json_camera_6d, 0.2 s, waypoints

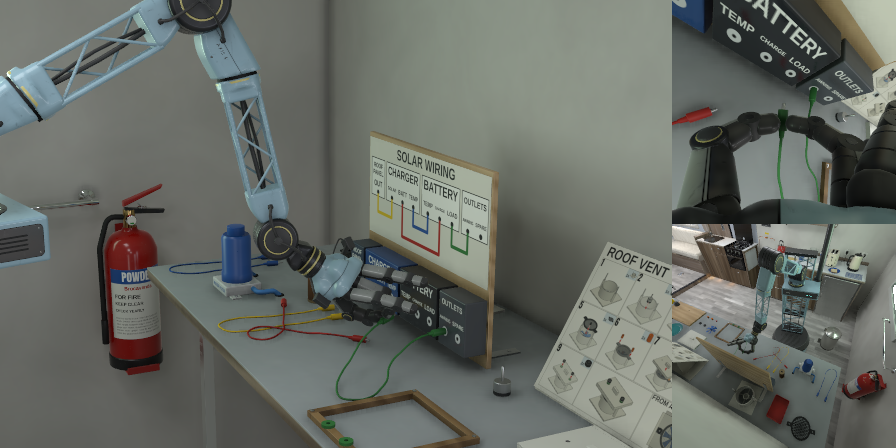R 99 184 2062, 78 58 25, 50 -34 -80, 6, tips 0 -17 158, 30 126 155, 0 12 160, -30 123 158. Camera 780, 0 -97 -25
{"arm": {"position": [0.099, 0.184, 2.062], "rotation": [0.375, -0.744, 0.553, 0.502, -0.338, -0.796], "gripper": 0.006, "thumb": [0.000, -0.017, 0.158], "index": [0.030, 0.126, 0.155], "middle": [0.000, 0.012, 0.160], "ring": [-0.030, 0.123, 0.158]}}

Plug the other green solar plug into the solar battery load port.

{"arm": {"position": [0.115, 0.187, 2.067], "rotation": [0.510, -0.671, 0.538, 0.409, -0.361, -0.838], "gripper": 0.000, "thumb": [0.000, -0.007, 0.153], "index": [0.030, 0.127, 0.156], "middle": [0.000, -0.003, 0.152], "ring": [-0.030, 0.124, 0.157]}}
